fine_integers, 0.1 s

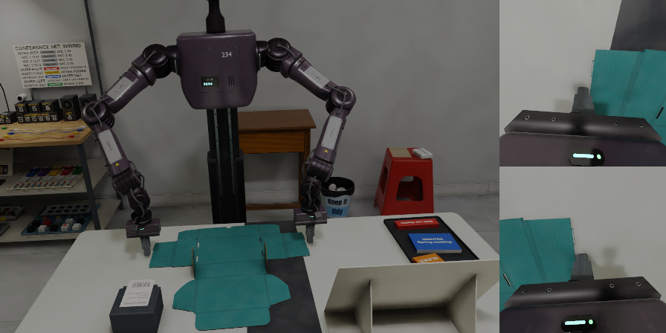R 411 -292 18, 0 0 -100, 0 -100 0, 0. L 407 290 17, 0 0 -100, 0 -100 0, 0. Base. Camera 1690 23 846, -92 4 -38, 7 100 -4
41104,-29218,1839,31408,51,-31,0,40713,28960,1705,-31398,12,71,0,0,0,0

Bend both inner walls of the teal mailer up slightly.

40980,-28811,1263,31405,53,-1,47,40700,28511,1167,-31402,-1,33,15,0,-2,0
